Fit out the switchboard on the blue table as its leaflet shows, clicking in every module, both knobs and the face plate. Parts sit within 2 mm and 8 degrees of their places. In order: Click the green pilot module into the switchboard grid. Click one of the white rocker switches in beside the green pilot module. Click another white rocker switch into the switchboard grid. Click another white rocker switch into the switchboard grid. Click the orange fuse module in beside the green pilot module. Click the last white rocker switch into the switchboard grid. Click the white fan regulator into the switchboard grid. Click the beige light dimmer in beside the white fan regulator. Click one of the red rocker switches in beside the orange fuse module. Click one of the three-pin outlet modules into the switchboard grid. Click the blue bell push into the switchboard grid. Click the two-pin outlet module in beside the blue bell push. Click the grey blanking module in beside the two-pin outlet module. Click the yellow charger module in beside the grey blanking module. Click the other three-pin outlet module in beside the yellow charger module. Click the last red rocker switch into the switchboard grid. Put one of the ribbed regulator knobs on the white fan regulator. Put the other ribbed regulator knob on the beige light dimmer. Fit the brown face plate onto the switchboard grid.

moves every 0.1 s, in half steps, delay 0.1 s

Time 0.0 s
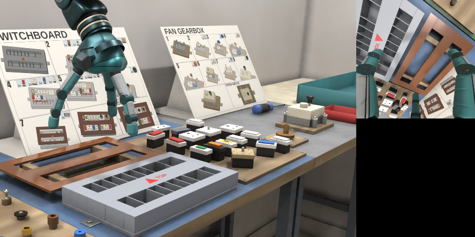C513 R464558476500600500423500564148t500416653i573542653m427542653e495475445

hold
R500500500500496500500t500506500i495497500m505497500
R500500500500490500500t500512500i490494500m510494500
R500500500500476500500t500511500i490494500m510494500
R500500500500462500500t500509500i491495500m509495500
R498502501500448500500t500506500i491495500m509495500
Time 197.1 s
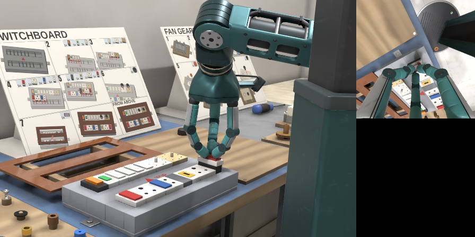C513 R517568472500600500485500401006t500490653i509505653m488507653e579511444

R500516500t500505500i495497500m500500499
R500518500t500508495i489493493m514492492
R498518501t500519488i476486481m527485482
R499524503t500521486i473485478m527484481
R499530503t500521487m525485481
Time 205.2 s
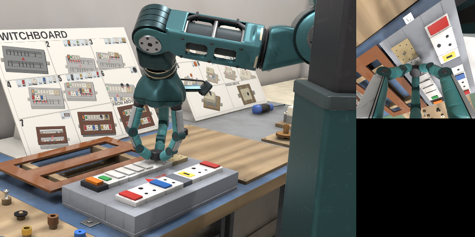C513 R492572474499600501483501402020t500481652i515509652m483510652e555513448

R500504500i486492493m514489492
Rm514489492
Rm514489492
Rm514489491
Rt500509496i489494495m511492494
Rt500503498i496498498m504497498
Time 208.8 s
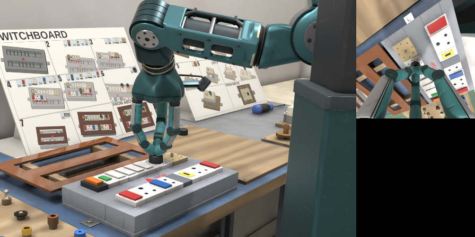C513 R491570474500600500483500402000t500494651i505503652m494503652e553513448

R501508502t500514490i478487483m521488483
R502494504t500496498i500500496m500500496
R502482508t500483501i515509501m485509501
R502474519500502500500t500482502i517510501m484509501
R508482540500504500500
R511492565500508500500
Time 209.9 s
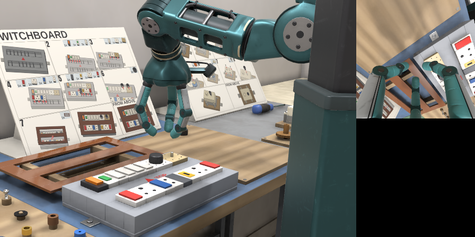C513 R496566500500600499476499403035t500474653i522513652m478513652e550512453

R520500624503502501500
R520498624503500501500
R520498624503496501500
R519500622502492499500
R518504620502492499500
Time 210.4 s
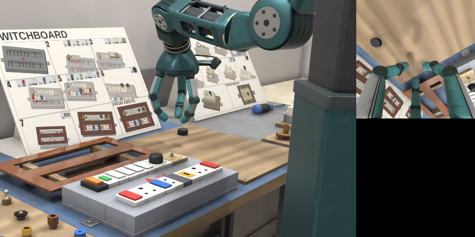C513 R501566531500600499475499403035t500474653i522513652m478513652e542509467

R515516610503492501500
R515528595503492501500
R511528568503492501500
R505518542
R500508518
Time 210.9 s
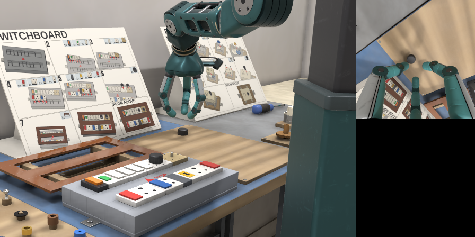C513 R505571557500600499482499402035t500474653i522513652m478513652e537500485

hold
hold
R500500500
hold
hold
R502510499
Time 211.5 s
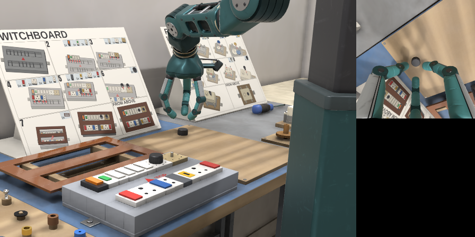C513 R506572559500600500483500402035t500474653i522513652m478513652e537499487

R502520499
R502532499
R501536502
R502536499
R500528500t500504500i498499500m502499500
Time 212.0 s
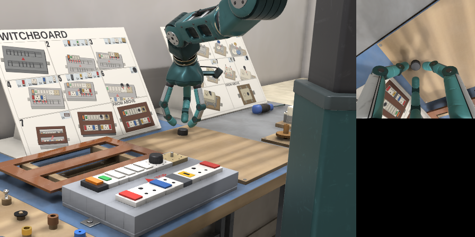C513 R506578559500600500483500402035t500474653i522513652m478513652e535497490

R500520500t500506500i496498500m504498500
R500512500t500506500i496498500
R500504500500500500500t500506500i496497500m504498500
Rt500506500i496497500m504498500
Rt500503500i495497500m504498500
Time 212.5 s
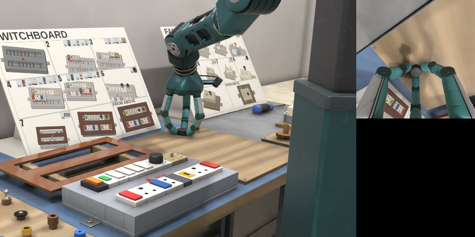C513 R506582559500600500483500402024t500481653i519511653m482511652e534495492

Rt500504498i495497498m504497498
Rt500508495i489494494m511494494
Rt500513493i484491490m516491490
R500498500m517490491
R500486500
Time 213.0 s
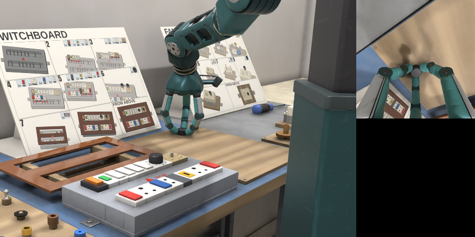C513 R506582559500600500483500402021t500484652i516510652m483510652e534495492

R499472498m516491491
R499450489
R498434472500502500500
R496424444500504500500
R493426417499506498500
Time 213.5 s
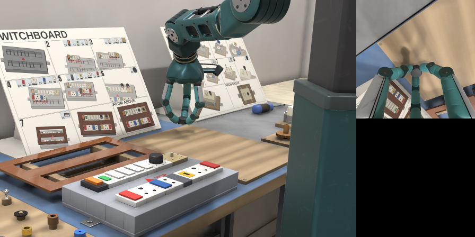C513 R506573557500600500482500402020t500484652i516509652m483510652e537500485

R492452395497508499500
R490482383497508499500
R489500376497506499500
R489502376499504498500
R489502376
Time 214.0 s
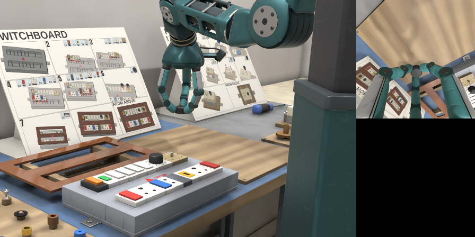C513 R503562528500600500476500403020t500484652i516509652m483510652e546510462

R489502376498500501500
R489502376498498501500
R490504378498494501500
R491520389497492499500
R492534404497492499500i485493492
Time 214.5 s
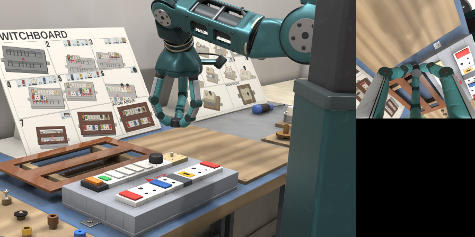C513 R501562499500600501478501403020t500484652i516509652m483510652e554513451

R494532432497492499500i485493492
R495520458i485493492
R498510481498498501500i484493492
R499504494i484493492
Ri484493492
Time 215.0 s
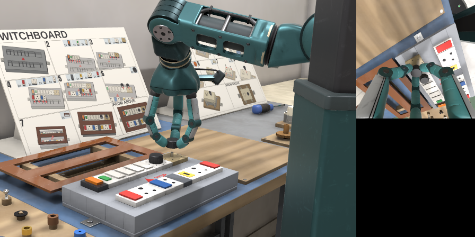C513 R499568484501600500483500401020t500484652i516509652m483510652e559513448

Ri484493492
Ri484493492
Ri484493492
Ri484493492
Ri484493492
Ri484493492
Ri484493492
Ri484493492m517490491
R500502500497500504500i484493492
R501506502496500506500i484493492m516491491
R503510501i484494492
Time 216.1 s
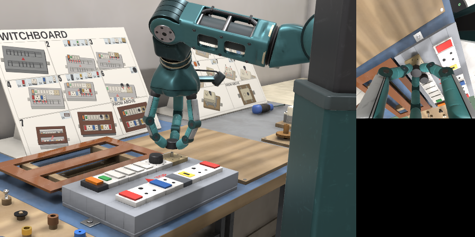C513 R499569484498600498483498401020t500484652i516509652m483510652e560513447

R501510502i484494492
R500512500i484494492m517490491
R500514500i484494492
R500512500i484494492
R500508500i484494492m516491491
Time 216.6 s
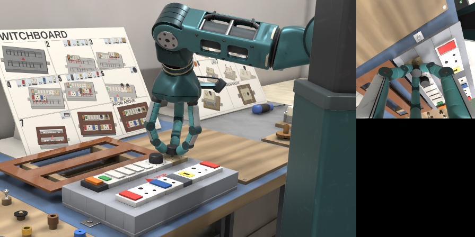C513 R499572484498600498483498402020t500484652i516509652m483510652e560513447

Ri484494492
Ri484494492
Ri484494492m517490491
Ri484494492
Rt500508496i488495494m513493493
Rt500503499i496498498m504497498
Rt500499500i501500500m499500500
Rt500499500
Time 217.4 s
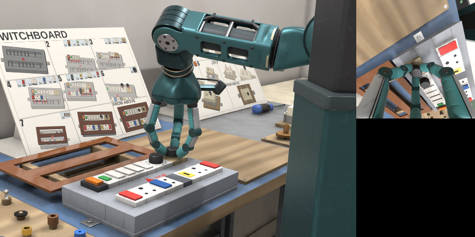C513 R499572484498600498483498402023t500483652i517510652m482511652e561513447

Rt500498500i501501500m499501500
Rt500498500i502501500m498501500
Rt500497500i502501500
Rt500497500
Rt500497500
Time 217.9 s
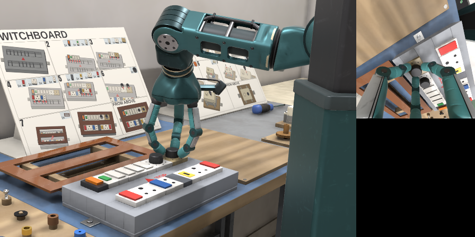C513 R499572484498600498483498402028t500479652i520511652m480512652e561513447

hold
R500498500
R500488500t500499500
R500476500t500503500i498499500m502499500
R499476498501500497500t500505500i496498500m504498500
R499484498505500496500t500505500
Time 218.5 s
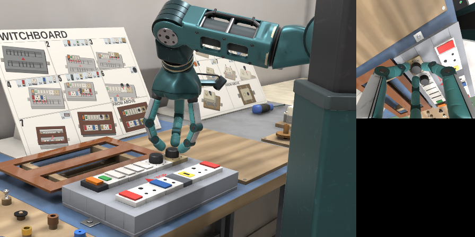C513 R499569484498600498483498402028t500478652i519511652m480511652e561513447

R497490499t500505500i496498500m504498500
Rt500505500i496498500m504498500
R499498498t500505500i496498500m504498500
R499500498t500505500i496498500m504498500
R499502498t500505500i496497500m504497500
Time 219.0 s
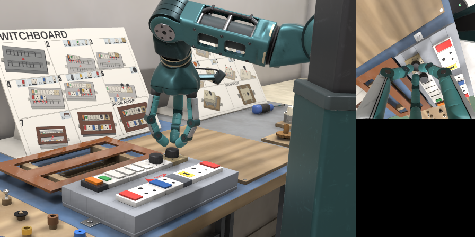C513 R499567483500600500483500401014t500487652i514508653m486508652e560513447

R499504498t500505500i496497500m504497500
R500504500t500505500i495497500m505497500
R500506500t500505500i495497500m505497500
R500510500i495497500m505497500
R500514500t500502499i498499499m502499499
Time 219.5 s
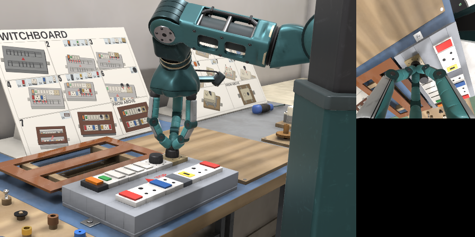C513 R499569483499600500483500401000t500493653i508505654m492505653e560513447

R500518500t500506497i494496496m506496496
R500524500499500498500t500515492i482490488m517490488
R500522500t500524485i472484478m528484478
Rt500527481i468481472m532482472
Rm531482473
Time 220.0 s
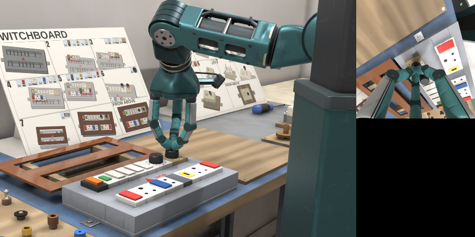C513 R499569484499600501483501402000t500495652i506504652m494504652e559513448

Rt500526482
Rt500525483i470482474m530483474
R500508496t500512491i482490485m518490485
R498494496497498499500t500485499i508505498m492505498
R495482498499494498500t500471501i528516501m472516501
R485474501500488500500t500467502i529517502m471517502
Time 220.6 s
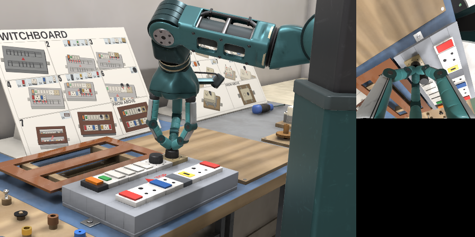C513 R498568483500600500485500401017t500481651i513508650m487508650e559513448

R465482501500474500500
R442492504500456500500t500490500
R417498507500440500500
R400500508500428500500
R391500508498424501500
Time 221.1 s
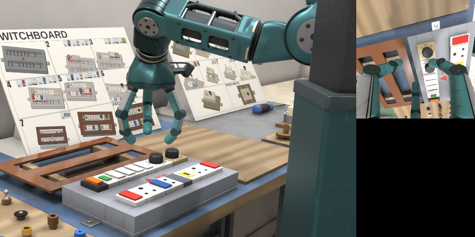C513 R482566484501600500526500404066t500459653i535520652m465520652e550512450

R393502507499424503500
R401516507499432503500
R417530507501442502500
R440528504501458502500
R461518503499474503500
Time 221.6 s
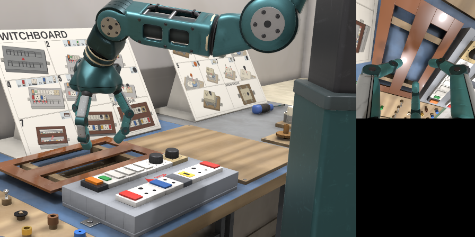C513 R460570486501600500571499430066t500459653i536521652m464521652e536509454

R483508502499488503500
hold
hold
hold
hold
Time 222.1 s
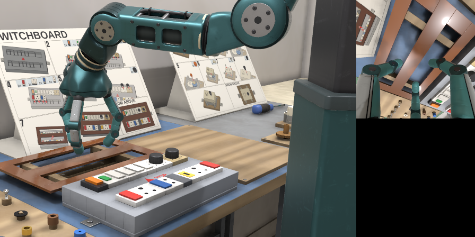C513 R457571486500600500577500436066t500459653i536521652m464521652e533508456

hold
R498510501
R498520501
R501528502
R500532500
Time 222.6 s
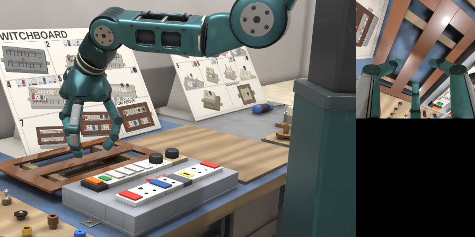C513 R456575486500600500577500436066t500459653i536521652m464521652e532508456

R500532500
R500526500t500503500i498499500m502499500
R500518500t500505500i496498500m507496500
R500510500t500505500m504498500
R500504500t500506500i496498500m504498500
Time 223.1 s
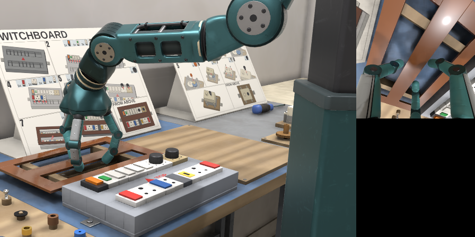C513 R456580487500600500577500436059t500462653i533519652m468518652e531507456

Rt500505500i496498500m504498500
Rt500504500i496498500
Ri498499499m502499499
Rt500507498i493496498m507496498
Rt500511496i489493496m512493496
Rt500513496i487493496m513492496
Ri489494496m511493496
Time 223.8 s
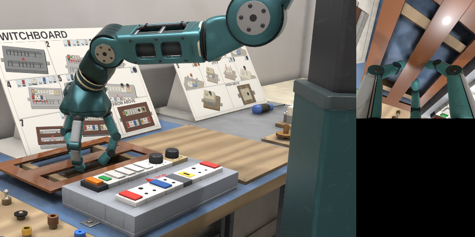C513 R456581486500600500577500436048t500467653i527516651m473516652e531507456

R500498500t500512496i491494497
R500486500i492495497m509494496
R500470500i492494497m509494496
R500448500i492494497m508494497
R504434498i493494497m507494497
R512434492i493494497m507494497
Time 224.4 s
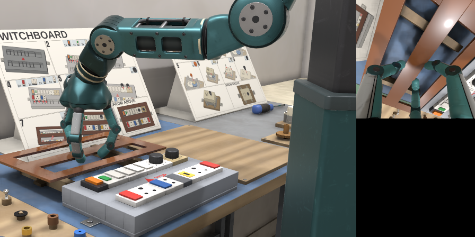C513 R456575486500600500577500436046t500466653i526515651m474515651e533508456

R523448482498500501500i493494497m507493497
R539472470496502502500i494494497m507493497
R552490460495504504500i494493498m506493498
R563498452495502504500i494493498m506493498
R569498449495502503500i494493498m506492497
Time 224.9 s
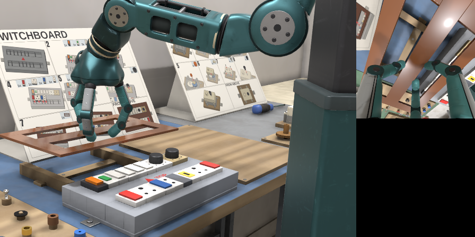C513 R465565480497600498576501435046t500466653i526515651m474515651e546512451

R571500448493502503500i494493497m506492497
R571502448493500503500i495492497m506492497
R571502448493500503500i495492497m506492497
R569500449495498504500i495492497m505491497
R562500454495498504500i495492497m505491497
